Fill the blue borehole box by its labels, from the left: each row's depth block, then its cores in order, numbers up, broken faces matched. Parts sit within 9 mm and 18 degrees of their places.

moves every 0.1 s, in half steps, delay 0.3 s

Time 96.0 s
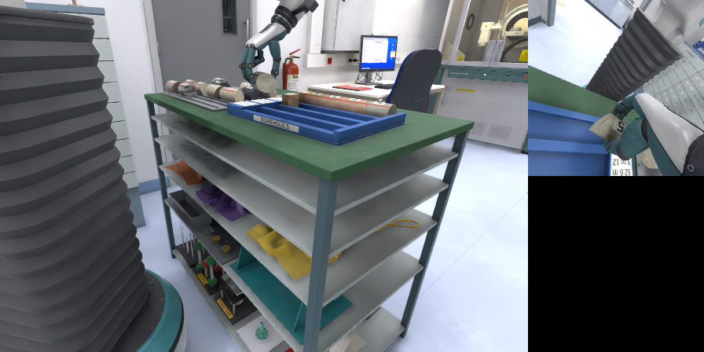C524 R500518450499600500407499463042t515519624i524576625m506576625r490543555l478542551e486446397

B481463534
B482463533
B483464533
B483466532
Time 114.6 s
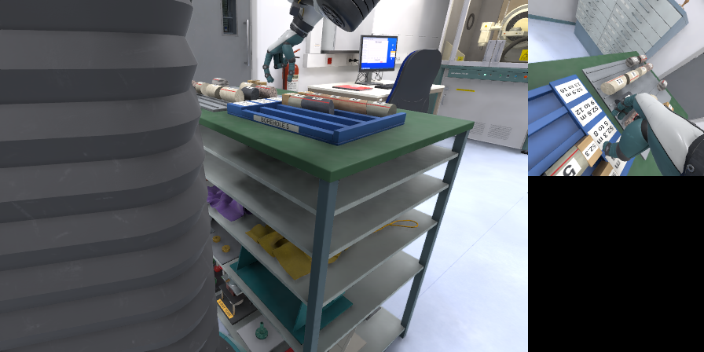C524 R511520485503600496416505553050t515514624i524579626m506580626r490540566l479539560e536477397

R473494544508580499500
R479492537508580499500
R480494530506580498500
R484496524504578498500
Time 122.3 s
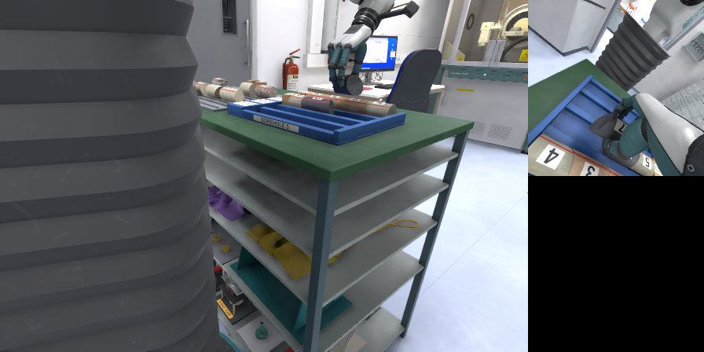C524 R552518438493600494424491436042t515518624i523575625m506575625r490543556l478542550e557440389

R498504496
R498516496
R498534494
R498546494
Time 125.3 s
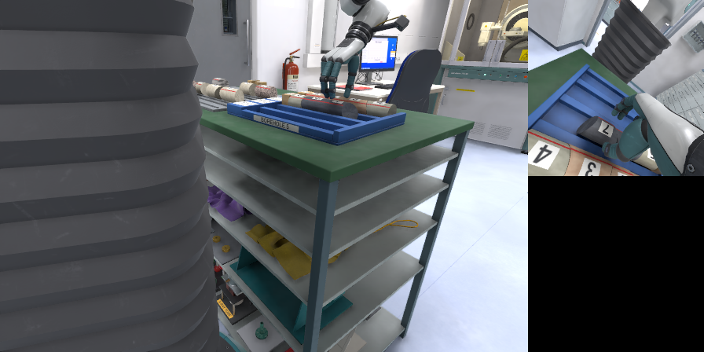C524 R548524443495600496418493443052t515513624i524579626m506580625r490541564l479539559e554452388

R407494587497560499500r500499501
R406496586499562498500
R406500586498562496500
R408502585498564496500
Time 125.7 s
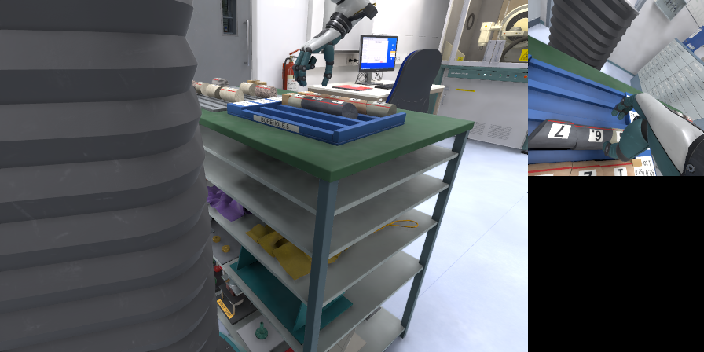C524 R533520458496600498404496474051t515514624i524579626m506580625r490541565l479539560e550459392

R409504589498570496500
R414506589501574497500
R421506590503578497500
R431502588505582496500
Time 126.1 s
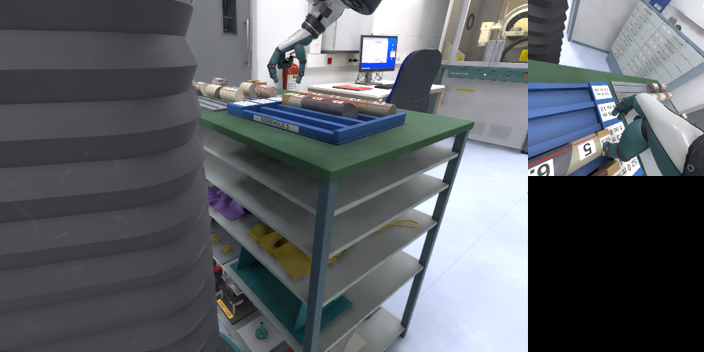C524 R515520475497600497401498515051t515514624i524579626m506580625r490540566l479539560e541471397

R440498584505582496500
R448496577505582496500
R455496569503582497500
R459496561501584497500
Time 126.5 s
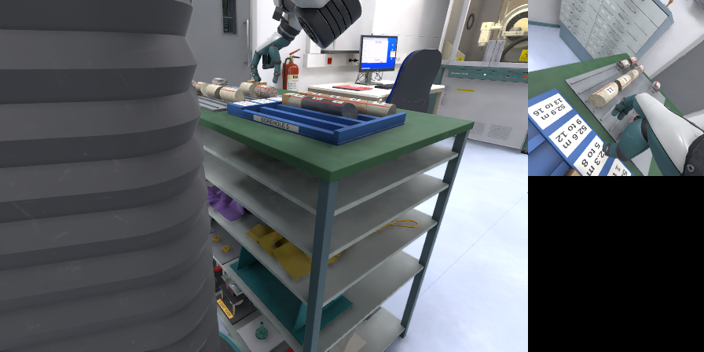C524 R500521492498600498421499561051t515514624i524579626m506580625r490540566l479539560e526485402

R459494552499584498500
R456496545497584497500
R451498538495582498500
R442500533493582499500
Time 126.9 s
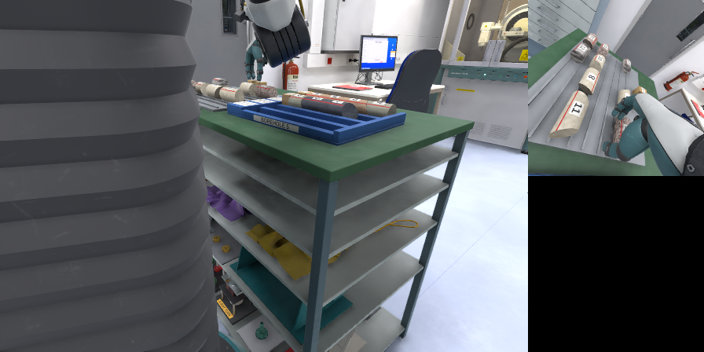C524 R491521506498600501464499593051t515514624i524579626m506580625r490540566l479539560e505494407

R433504526493582499500
R421504523493580499500
R410506519497578497500
R408504513498568494500
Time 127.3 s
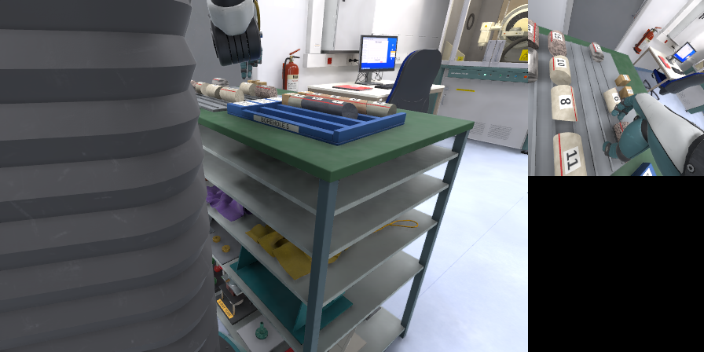C524 R482520515497600498518502598051t515514624i524579626m506580625r490540566l479539560e482494415

R416504507501556493500
R432500503504542494500
R452498501505530496500
R471496499503516497500
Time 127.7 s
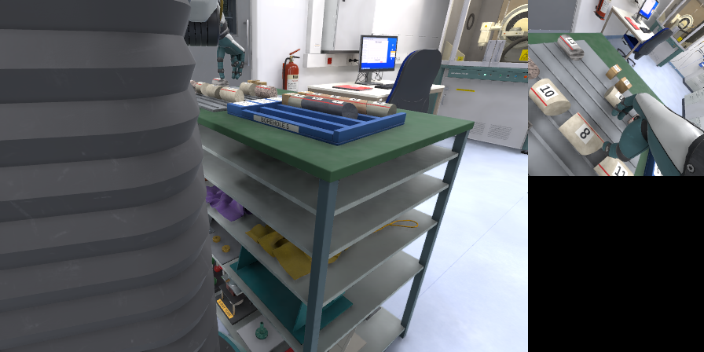C524 R466522519497600497563505577051t515514624i524579626m506580625r490540566l479539560e461485422

hold
R497498497502502499500
R498496496
hold
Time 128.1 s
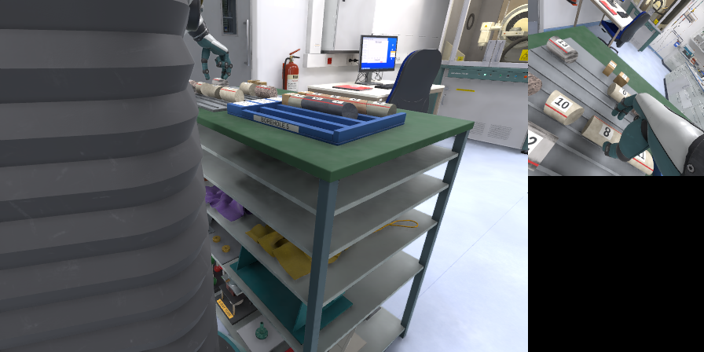C524 R456522520500600499579501561051t515514624i524579626m506580625r490540566l479539560e452477426

R497498497t500497500i500503500m500503500
R498508496
R498520496500498500500i500503500
R499534498
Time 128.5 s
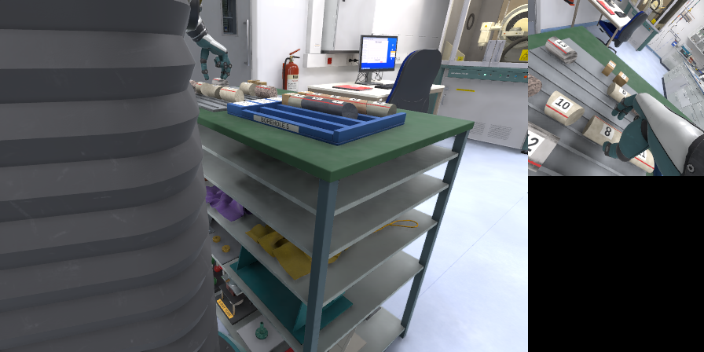C524 R456522520500600500580500561051t515514624i524579626m506580625r490540566l479539560e451477425

R499542498
R499540498
R498532496
R498520496
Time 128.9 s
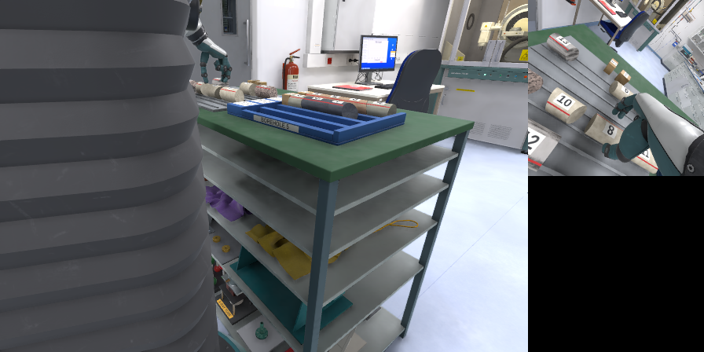C524 R455526520500600500579500561056t515511624i524583626m506582625r490540566l479539560e452478425

R498512496
R499504498
hold
hold
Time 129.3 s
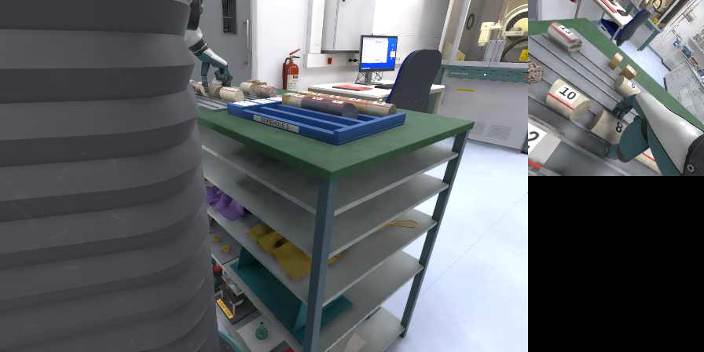C524 R455533520500600500579500561056t515511624i524583626m506582625r490540566l479539560e452477426

hold
Rt500506500i500495500m500495500
hold
Ri500495500m500495500
Rt500504500i500495500m500498500
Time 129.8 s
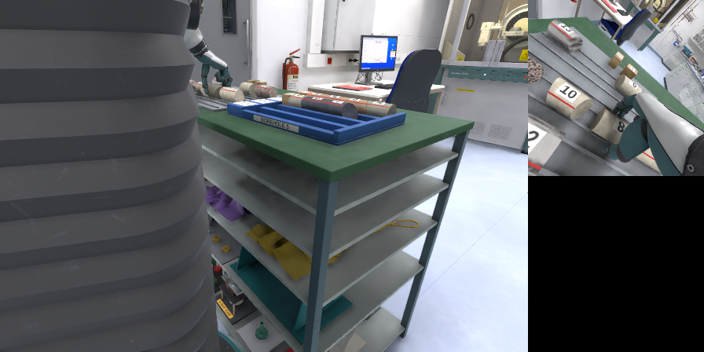C524 R455534520500600500579500561056t515511624i524583626m506582625r490540566l479539560e452477426

Rt500504500i500499500m500501500
Rt500504499i500497499m500497499
Rt501518496i499490498m500490497r500500498l500500498
Rt502530492i498483497m499484496r500500497
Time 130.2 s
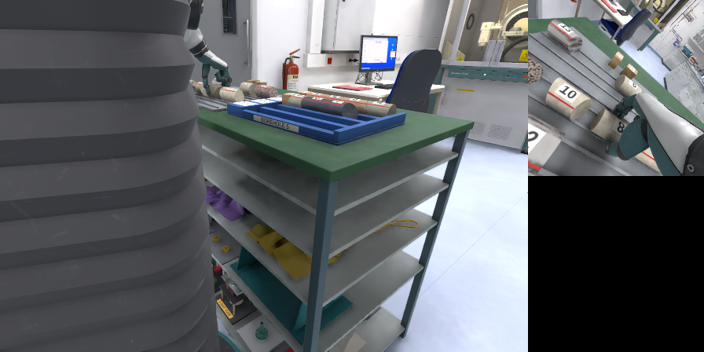C524 R456534520500600500579500561046t515517624i524577626m506578625r490540566l479539560e452477426

R498492496t503534490i498481496m499483495r500500497l501500497
R498480496t503534490i498481496m499482495r500500497
R498462496t503535489r500500497l501501498
R504430498500496500500m500483495r500500497l501500498
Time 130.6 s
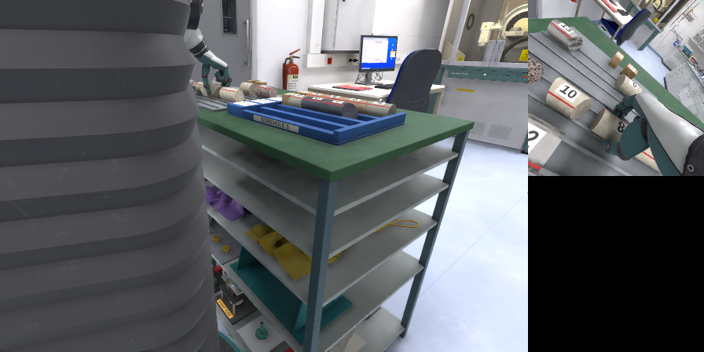C524 R455534520500600500579500561042t515519624i523576625m506576625r490540564l478539558e452477426

R514406496498490501500r500500497l500500498
R543406495497474503500
R570428490494456507500r500501497l500500498
R591454483496440506500
